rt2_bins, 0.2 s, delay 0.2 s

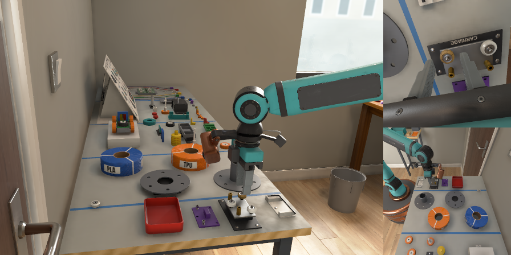R 585 -155 64, -1 0 -100, -11 99 0, 40. Base. Camera 818 615 494, -11 -94 -32, -99 10 4

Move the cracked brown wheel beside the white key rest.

0 128 128 126 128 128 128 162 128 128 128
